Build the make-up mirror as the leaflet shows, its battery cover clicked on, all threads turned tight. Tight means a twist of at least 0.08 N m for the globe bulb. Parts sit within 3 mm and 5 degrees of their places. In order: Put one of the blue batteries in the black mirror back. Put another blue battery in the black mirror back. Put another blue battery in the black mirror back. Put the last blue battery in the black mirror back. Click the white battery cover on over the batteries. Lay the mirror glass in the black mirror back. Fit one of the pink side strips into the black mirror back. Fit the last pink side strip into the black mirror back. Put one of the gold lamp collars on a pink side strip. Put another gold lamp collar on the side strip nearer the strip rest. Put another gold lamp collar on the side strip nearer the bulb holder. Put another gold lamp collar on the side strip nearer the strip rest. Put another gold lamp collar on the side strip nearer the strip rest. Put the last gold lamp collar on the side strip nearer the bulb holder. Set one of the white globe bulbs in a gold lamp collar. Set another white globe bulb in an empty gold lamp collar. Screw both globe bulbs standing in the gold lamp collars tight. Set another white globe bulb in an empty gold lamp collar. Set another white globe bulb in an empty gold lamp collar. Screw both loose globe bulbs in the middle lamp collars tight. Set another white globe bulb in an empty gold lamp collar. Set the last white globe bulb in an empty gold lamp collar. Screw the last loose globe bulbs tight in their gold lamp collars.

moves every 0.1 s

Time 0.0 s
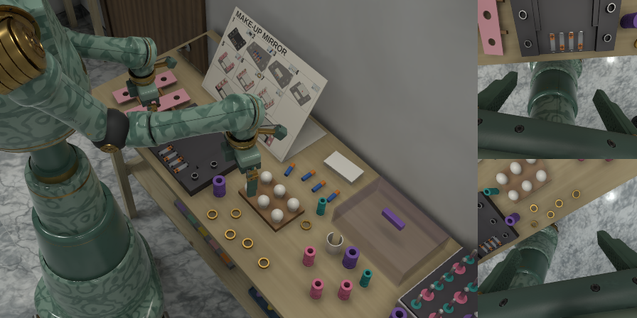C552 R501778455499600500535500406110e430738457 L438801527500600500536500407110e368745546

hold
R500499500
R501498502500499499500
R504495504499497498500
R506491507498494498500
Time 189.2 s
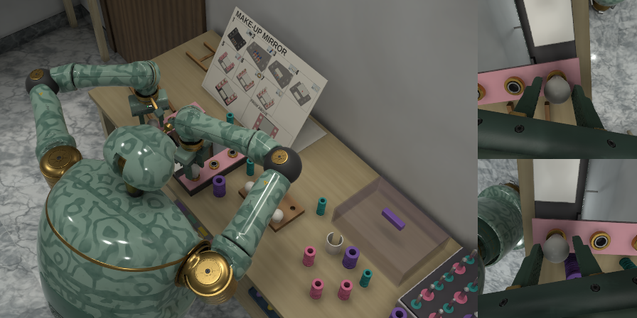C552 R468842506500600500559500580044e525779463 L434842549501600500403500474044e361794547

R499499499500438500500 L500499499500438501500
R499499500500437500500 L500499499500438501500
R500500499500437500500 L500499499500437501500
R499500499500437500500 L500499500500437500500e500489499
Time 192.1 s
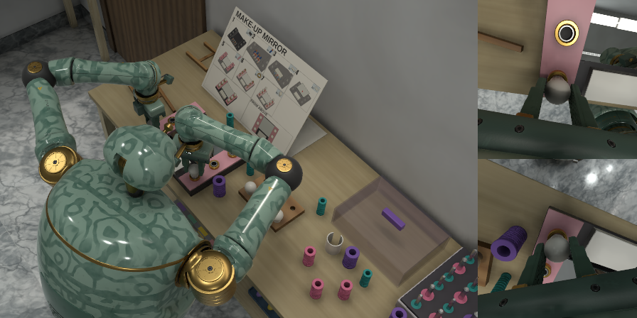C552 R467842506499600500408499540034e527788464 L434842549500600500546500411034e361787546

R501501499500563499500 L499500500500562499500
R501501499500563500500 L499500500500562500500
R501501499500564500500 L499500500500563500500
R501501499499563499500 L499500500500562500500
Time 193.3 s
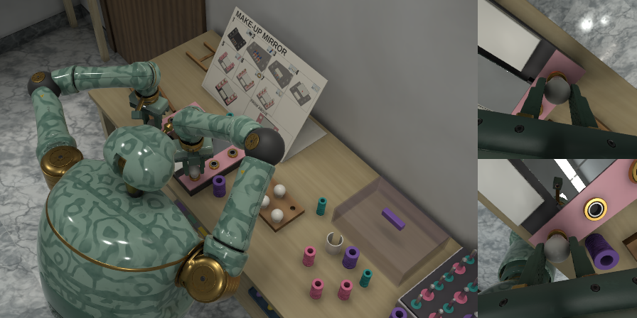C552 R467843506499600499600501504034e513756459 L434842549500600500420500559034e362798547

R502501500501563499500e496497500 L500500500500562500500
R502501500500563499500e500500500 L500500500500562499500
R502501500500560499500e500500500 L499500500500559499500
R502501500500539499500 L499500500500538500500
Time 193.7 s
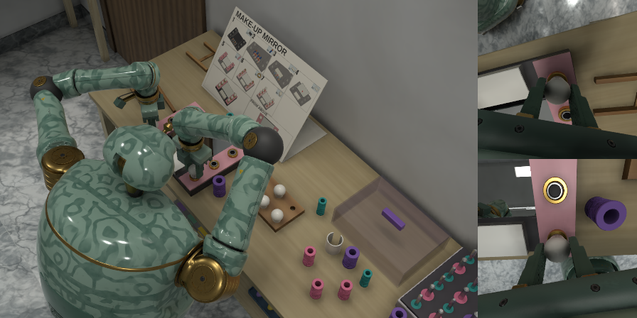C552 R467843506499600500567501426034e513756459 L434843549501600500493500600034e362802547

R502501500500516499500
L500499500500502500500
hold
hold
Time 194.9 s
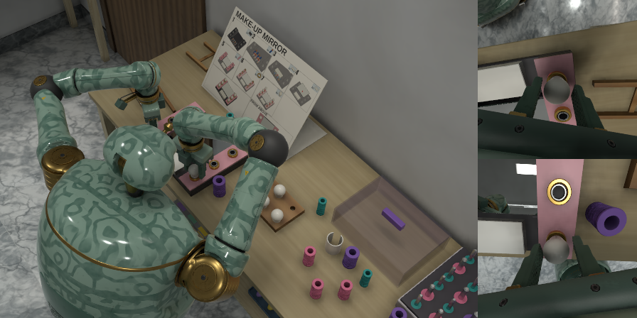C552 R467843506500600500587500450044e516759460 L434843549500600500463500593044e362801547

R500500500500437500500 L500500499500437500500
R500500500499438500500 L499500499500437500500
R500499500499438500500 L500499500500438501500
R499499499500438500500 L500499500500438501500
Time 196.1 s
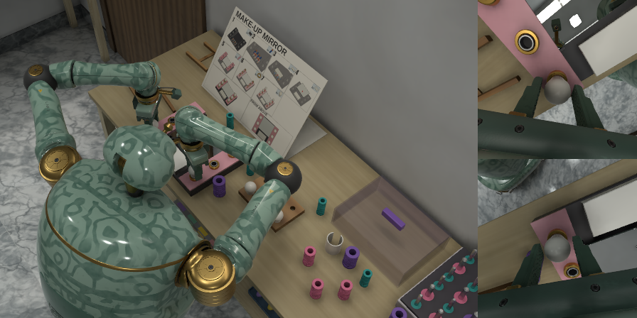C552 R468843506499600500444500583044e527793465 L434843549500600500493500400044e361790546

R500500500500437500500 L500499500500438500500
R500500499500438500500 L500500499500438500500
R499499499500437500500e494526502 L500499499500437500500
R499499500500438500500 L500499499499438501500
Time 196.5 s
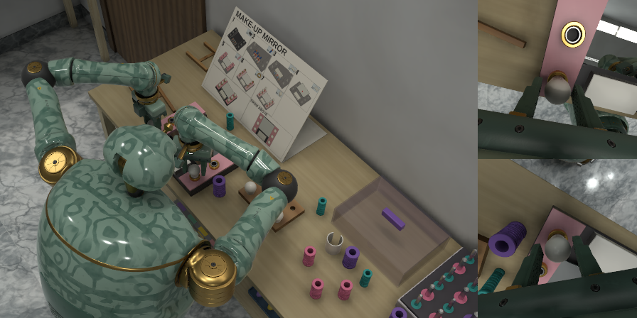C552 R468843506499600499400499508044e525804465 L434843549501600500573500431044e361786546

R499500500500438500500e494518501 L500499499499438500500
R500500500501438500500e497508500 L500499500500437500500
R500500499501438500500e500502500 L499499499500437501500
R500499499500438500500e500500500 L500499499500437501500
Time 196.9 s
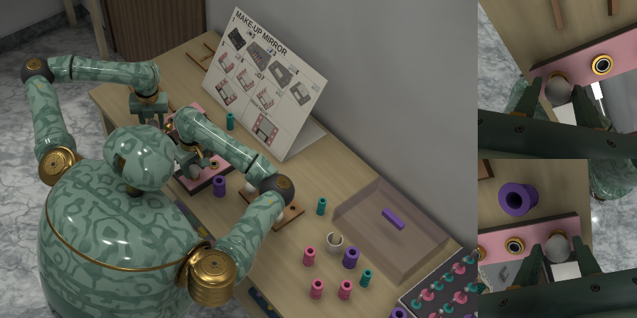C552 R467843506499600500431500428044e524809466 L434843549500600500599500514044e361782545

R500500499500441499500e500499500 L500500500500442500500
R500499499500462500500 L500499500500462500500
R500499499500485500487 L499499499500485500487
R500500500
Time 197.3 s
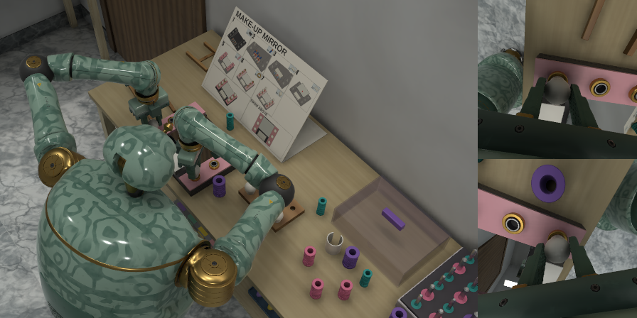C552 R468843506500600500470500405034e524809465 L434842549500600500583500556034e361779545

hold
hold
R500500500500505500500 L500500499500505500500
R500500500500526500500 L500500499500525500500
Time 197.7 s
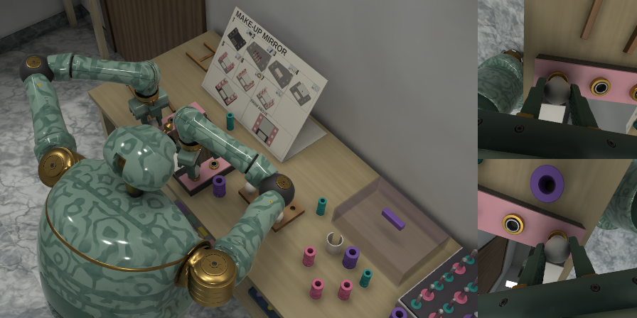C552 R468843506500600500465500406034e524809466 L434842549500600500586500551034e361780545

R500500500500548500500 L500500499500548500500
R500500500500561500500 L500500499500561499500
R500500500500563500500 L500500499500563499500
R500500500500563499500 L500500499500563499500e499507501
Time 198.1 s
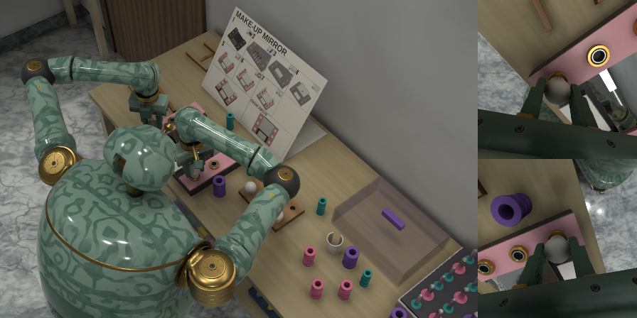C552 R467843506499600500407499463034e526799465 L434843549500600500596500471034e361784545

R500500500500563499500 L500500499500563499500
R501501500500564499500 L499500499500564500500
R501501500500563499500 L499500499500562500500
R501501500500564499500e497475498 L499500499499563500500
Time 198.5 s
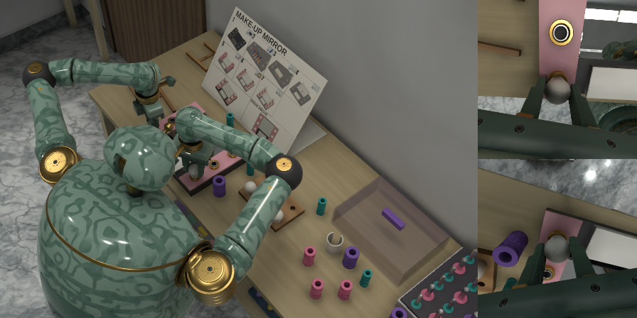C552 R467843506499600500413499549034e527788464 L434843549500600500537500407034e361787546

R501501500500564499500 L499500499499563500500
R501501500500564499500 L499500500500563499500
R501501500500563499500 L499500500500562499500
R502501500500564499500 L499500500500563500500
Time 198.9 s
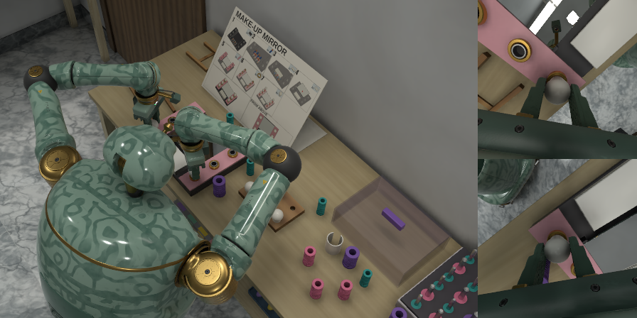C552 R467843506499600500485500599034e525778463 L434843549501600500450500413034e361791546

R502501499500564499500 L499500500500563500500
R502501499499564499500 L499500500500563500500
R502501499499563499500 L499500500500562500500
R502501499500563499500 L499500500501562499500
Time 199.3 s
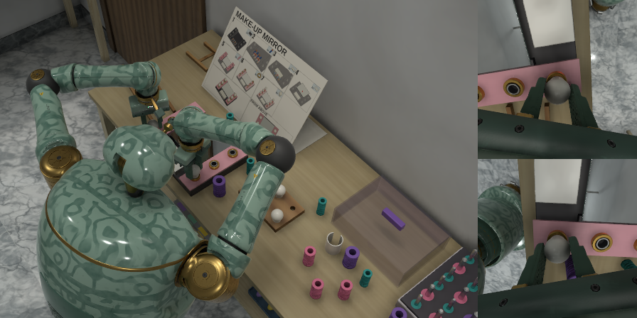C552 R467843506499600500559501580034e520767461 L434843549500600499403500474034e361795547

R502501499500563499500e480471495 L499500500501562499500
R502501499500563499500 L499500500500562499500e500506500
R502501499500564499500e482481497 L499500500500563500500
R502501499500564499500e493493499 L499500500500563500500
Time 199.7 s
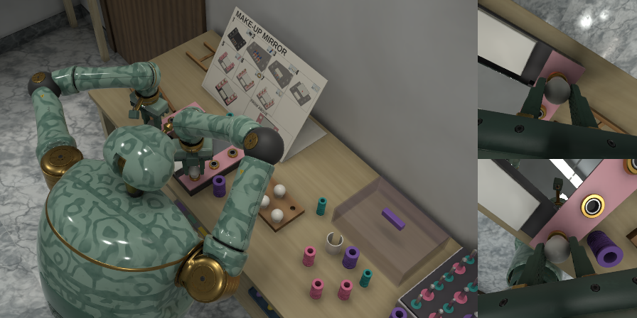C552 R467843506499600500600501493034e513756459 L434843549500600500427500568034e362798547

R502501499500564499500e497498500 L500500500500563499500
R502501499500563499500e498499500 L500500500500562499500
R502501499500559499500e498499500 L500500500500559499500
R502501499500538499500 L500500500500538500500
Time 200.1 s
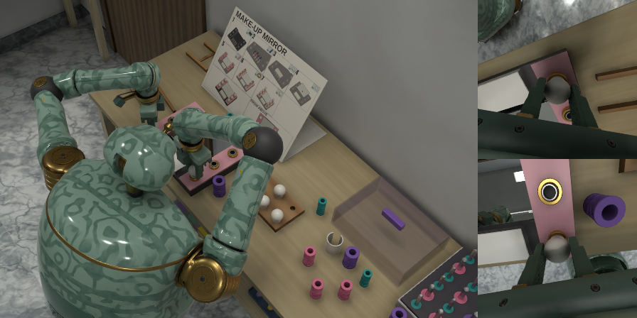C552 R467843506499600501561501421034e513756459 L434843549500600500502500600034e362802547

R502501499499516499500
L500500500500502500500
hold
hold
R502500499500501499510 L500500500500500500510
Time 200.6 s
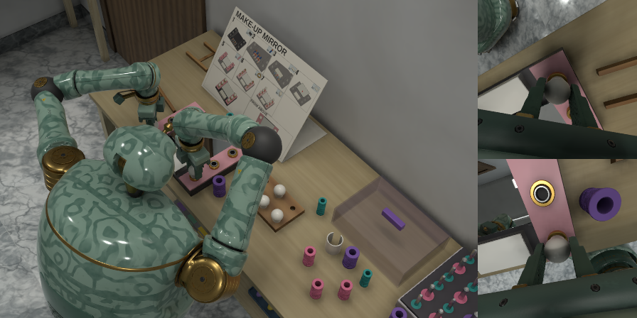C552 R467843506499600500557501418034e512755459 L434843549500600500507500600034e362803547

hold
hold
hold
R499500500500496500500 L499499499500496500500
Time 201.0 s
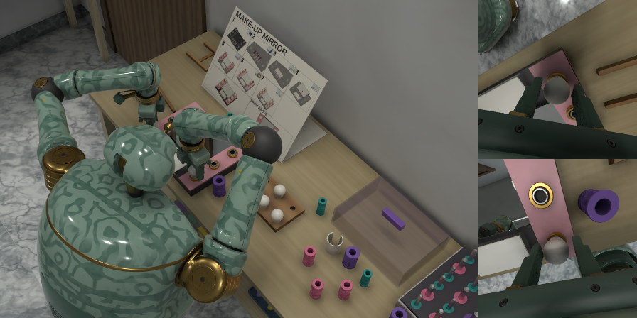C552 R468843506500600500556500417044e512755459 L434843549500600500507500600044e363803547

R499500500500477500500 L499499499500477500500
R499500499500456500500 L500499499500457500500
R500500499499445500500 L500500499500446500500
R500500499499443500500 L500500499500443500500
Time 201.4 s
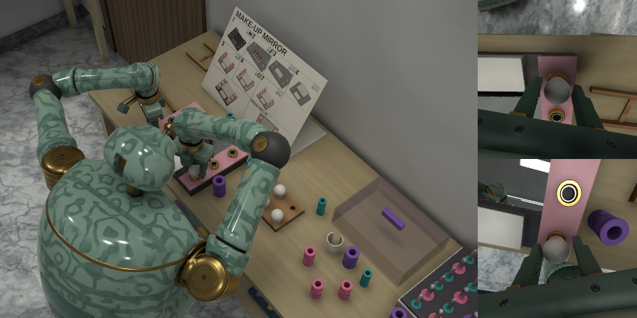C552 R468843506500600500594500465044e517762461 L434843549501600500449500586044e362801547

R500499500500443500500 L500499500500443501500
R499499500500444500500 L500499500500443501500
R499500499500444500500 L500499499500443500500
R499500499500443500500 L499500499500443500500
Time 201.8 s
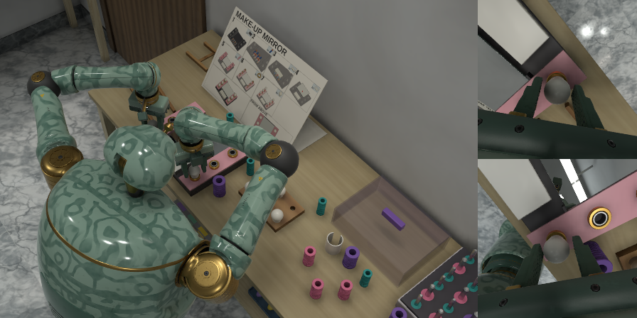C552 R467843506500600500590500544044e523772462 L434843549501600500402501521044e361797547

R500500499500443500500 L499499500500443500500
R500500500500444500500 L500499500500443501500
R499500500500443500500 L500499499500443501500
R499499500500443500500 L500500499500444500500
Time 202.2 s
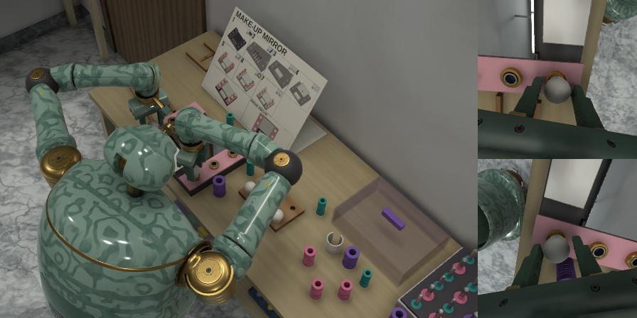C552 R468843506500600500529500596044e526782464 L434843549500600500417500444044e361794547

R499499499500443500500 L500500499500443500500
R500500499500444500500 L500499500500443500500e500489499
R500500499500443500500 L500499500500443501500
R500500500500443500500 L500499499500443500500
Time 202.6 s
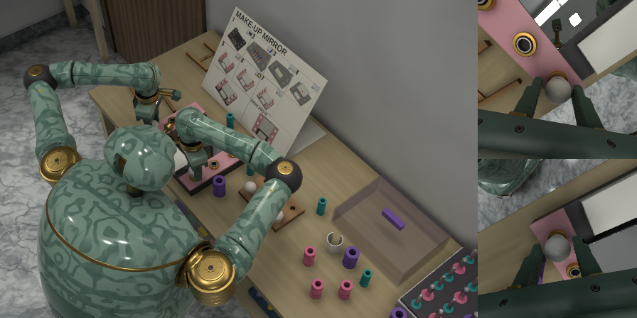C552 R468843506499600500460500592044e527792465 L434843549500600500475500403044e361790546

R499499500500443500500e497526502 L500500499499443500500
R499499500500444500500 L499499499499443500500
R499500499500443500500 L500499499500443501500
R500500499501444499500 L500499499500444501500
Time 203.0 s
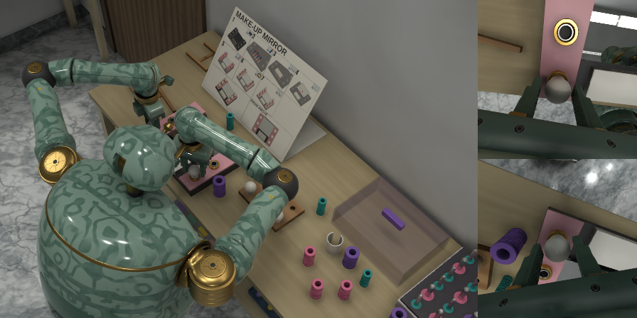C552 R467843506499600499406500533044e526802465 L434843549500600500554500416044e361787546

R500500499501444500500e494524501 L500500500500443500500
R499499500500448500500 L499500500500447500500
R499500500500466500500 L500499499500466500500
R500500500500486499487 L500499499500487500487
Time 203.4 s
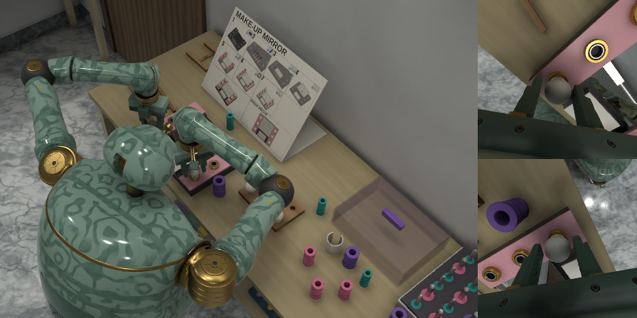C552 R467844506500600500407500464042e523810466 L434843549500600500596500471043e361784545

R500500499
L499500500500500500500
R500499499500501500500
R500499499500505500500 L500500500500504500500
R500499499500523500500 L500500500500523500500
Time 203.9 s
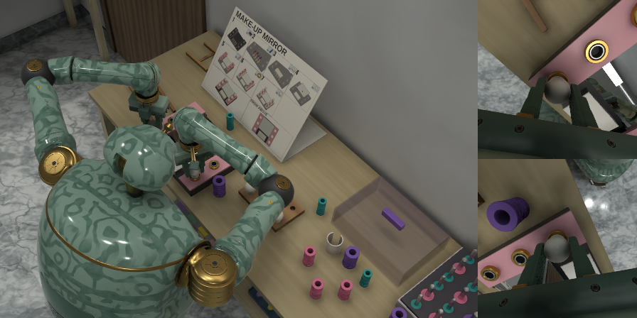C552 R467844506500600500406500466034e523810466 L434843549500600500595500469034e361784545

R500500499500543500500 L499500500500543500500
R500500499500555500500 L499500500500555499500
R500500499500558500500 L500500500500557499500
R500500499500558499500e504476499 L500500500500557499500e500505501
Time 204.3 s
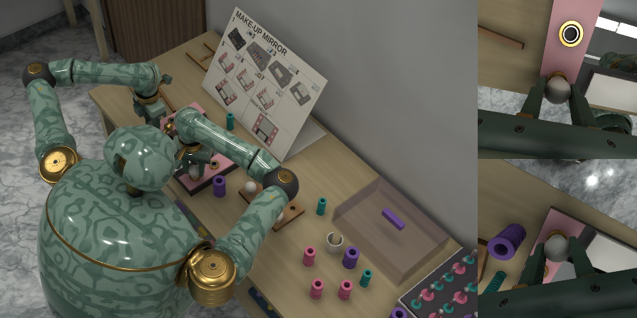C552 R467844506499600500406499533034e526801465 L434843549500600500553500415034e361787546

R500500499500558500500 L500500500500557499500
R500500499500557500500 L499500500500557499500
R500500499499557500500 L499500500500557500500
R500500499499557500500 L499500500500557500500
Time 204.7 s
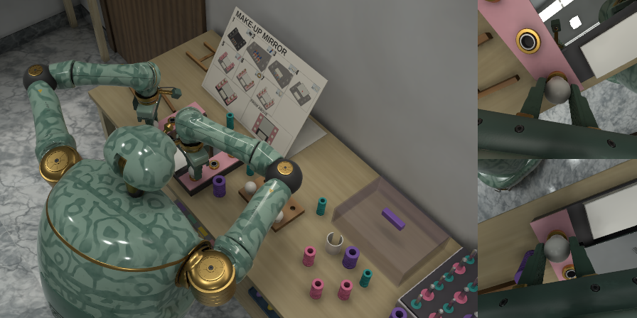C552 R467844506499600500460499592034e527791464 L434843549500600500475500403034e361790546

R500500499500557499500 L500500500500557499500
R500500499500557499500e496477498 L500500500500557499500
R500500499500556500500 L499500500501557499500
R500500500500557500500 L499500500501558500500
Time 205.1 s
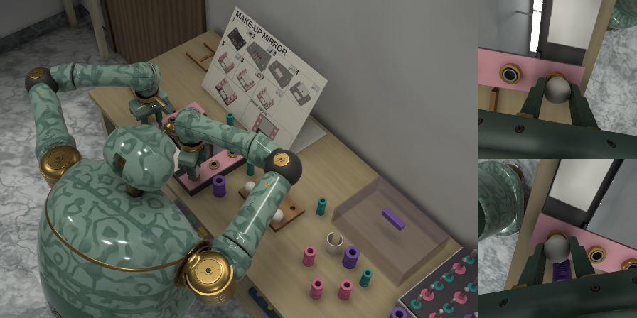C552 R467844506500600500539500592034e526781463 L434843549500600499412500452034e361794546

R500500500500557500500 L499500500501557500500
R501500500500557500500 L499499500500557499500
R501500500500557500500 L500499499500557499500
R501499500500557499500 L499500499500558500500
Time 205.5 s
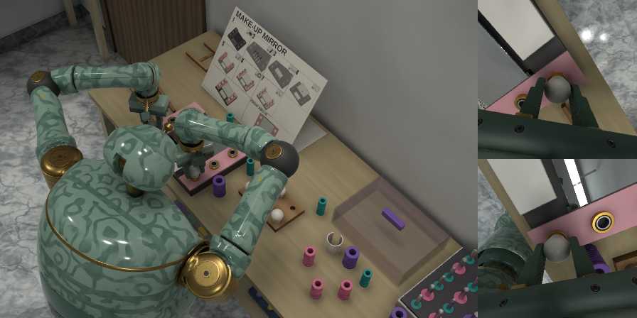C552 R467844505499600500594501535035e522771462 L434843549501600500405501530035e361797547

R501499501500558499500 L499500499500558500500
R501499501501558499500 L499500500500558500500
R502499501501558499500 L499500499500558500500
R502499500501558499500 L499500500500558500505
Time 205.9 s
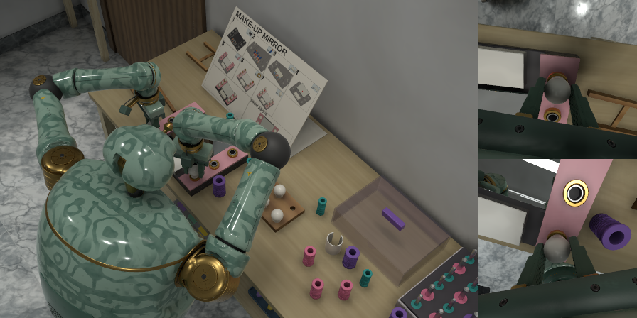C552 R467844506500600500590500456035e516761461 L434843549500600500457500590035e362801547

R502499500500554499500 L500500500500554500500
R502499500500536499500e491489497 L500500500500536500500
Le499499500
L500500500500503500500
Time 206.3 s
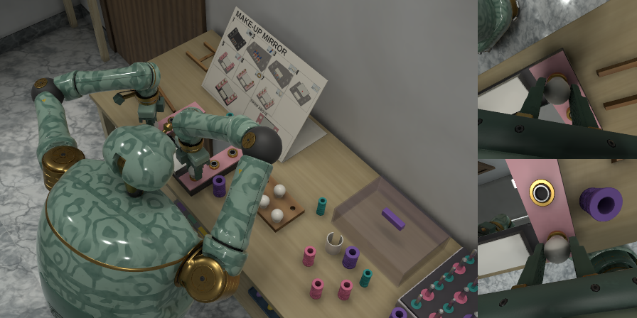C552 R467844506499600500556500417034e512756460 L434843549500600499506501600034e362803547

hold
hold
hold
R502499499500500500512 L500500500500501500512
hold
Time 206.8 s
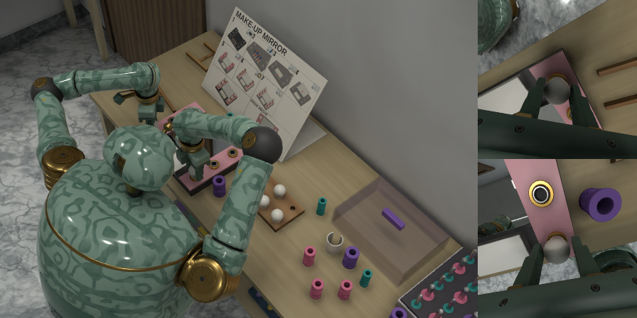C552 R468844506499600500556500417046e512756460 L434844549500600499507501600046e362803547

hold
L500499499
R499492500 L500492499
R499479500 L500479499
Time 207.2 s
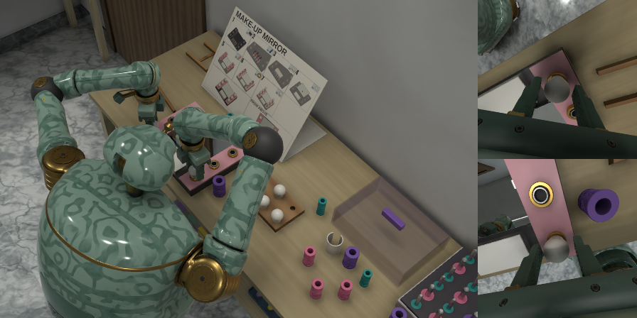C552 R468842506499600500556500417046e513756459 L434842549500600499507501600046e362802547

R509472498e513494489 L507474494501494500500
R525475495e526498484 L520478484500483500500
R542483494e534500479 L533487475500472500500
R552489492 L542492470500463500500
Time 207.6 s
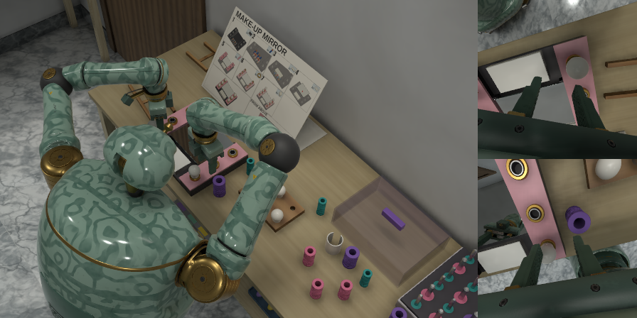C552 R480833504499600500556500417046e521754453 L443834542501600500479500598046e370796549

R556492491 L544496467500459500500
R556493491 L546497466500458500500
R556493492 L546497466500458500500
R556492491 L546497466500458500500
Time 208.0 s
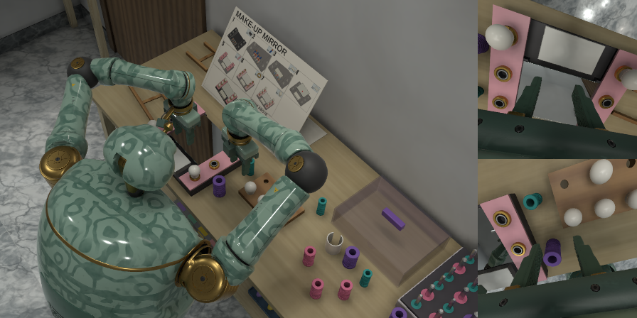C552 R503830501499600500556500417046e536755441 L462833528500600500428500569046e391788551

R557492491 L546497465500458500500
R557493491 L546497465500459499500
R556493492 L546497466500459499500
R555492492 L546497467500459499500
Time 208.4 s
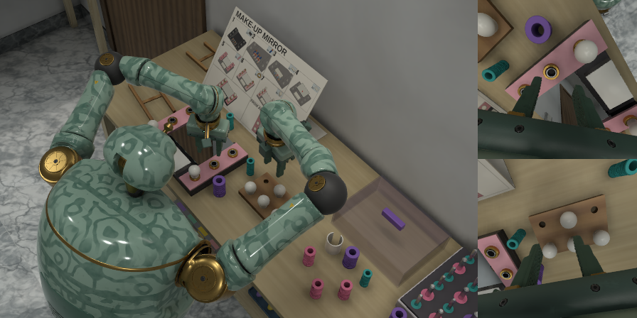C552 R527827497499600500556500417046e545759430 L481832514500600500402500517046e412778546

R556492492 L546497466500459499500
R557493491 L547497465500459499500
R556493492 L547497466500458499500
R556492492 L547497466500458499500
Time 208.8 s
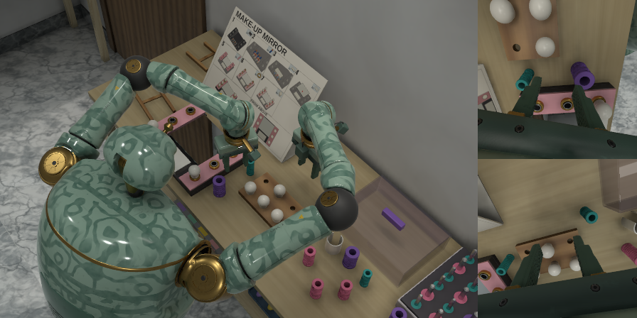C552 R547825494499600500556500417046e551763422 L498831502499600501406500466046e433770533

R556492492 L536497473500467499500
R556492492 L518498486499484499500
R544493494 L505499496499495499500
R520496498
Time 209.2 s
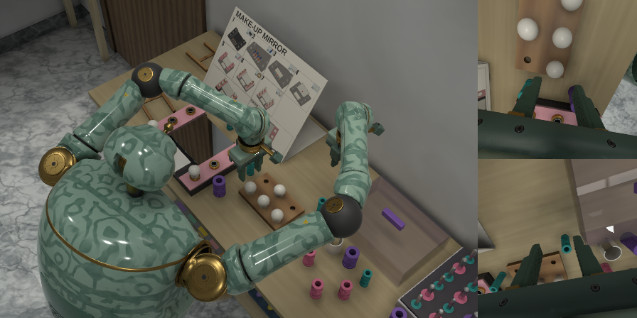C552 R571822491499600500556500417046e554767420 L507831495500600500420500440046e441767524

R504498500
hold
hold
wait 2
R499499501
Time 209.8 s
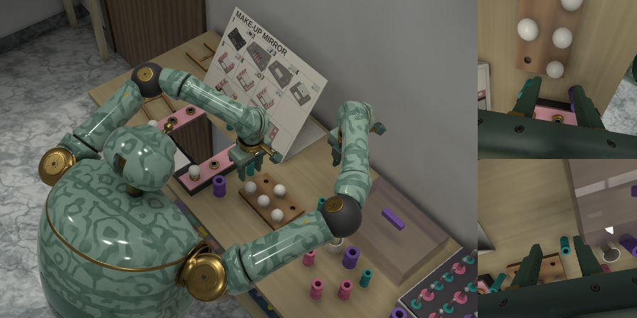C552 R571822491500600500556500417046e554767421 L507831495500600500420500440046e441767524

hold
hold
hold
L501518501
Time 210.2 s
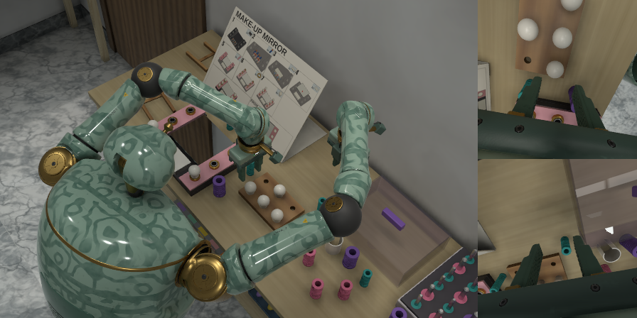C552 R571822491500600500556500417046e553767421 L507831495500600500420500440046e441767524

L503535503
R499500500 L502542502e507523504
L501536501e505519503
L499527499e504515502
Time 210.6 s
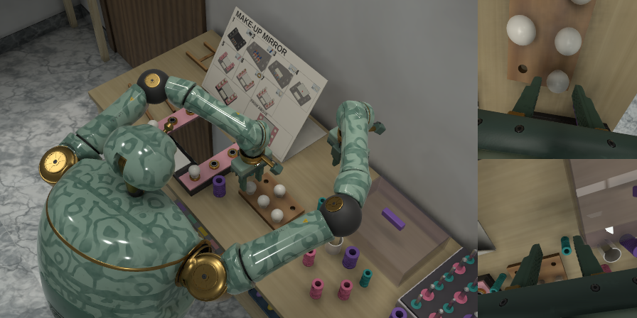C552 R571822491500600500556500417046e553767421 L508846496500600500420500440046e444776525

L499518499e502511502
L499509500e501505501
hold
hold
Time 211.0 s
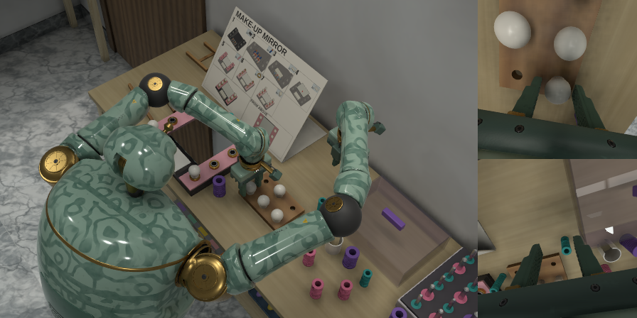C552 R571822491500600500556500417046e553767421 L508851496500600500420500440046e444779526

hold
L500499499500500500485
hold
hold
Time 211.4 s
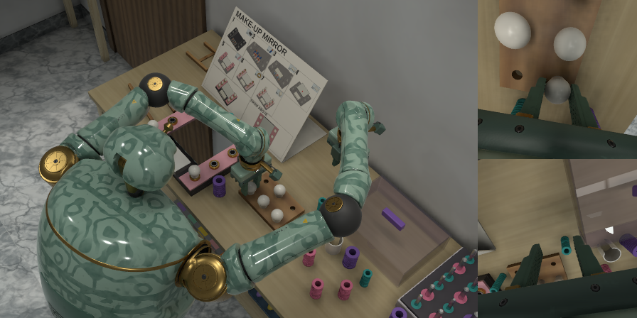C552 R571822491500600500556500417046e553767421 L508851495500600500420500440034e444779526

hold
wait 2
R485502493500478500500 L499487500
R471505487500456500500 L499473500
R464506483500445500500e508507479 L499458501
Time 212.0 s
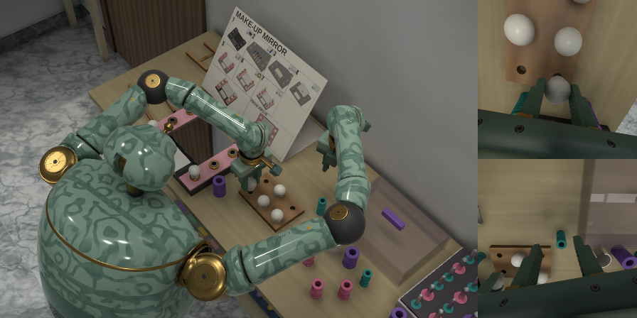C552 R563823488500600500584500445046e555769417 L508844496500600500420500440034e443776526

R464507484500444500500 L497452504
R464507484500444501500 L491457519
R464507484499445501500 L484471534
R464507485499445501500 L479485545
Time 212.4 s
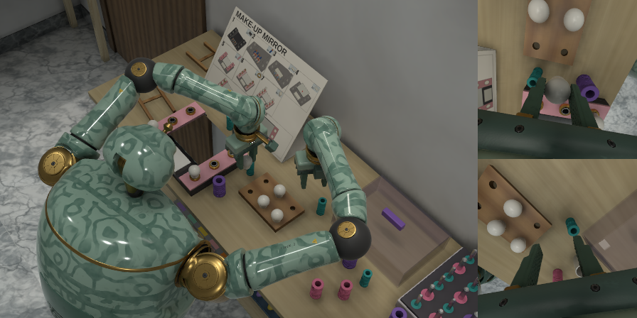C552 R549826482500600500598500522046e558773410 L504828505500600500420500440034e437767528

R463507485499444501500 L476494548
R463507484500443501500 L475499550
R464507484500444500500 L477500546
R464507484500445500500 L485500529
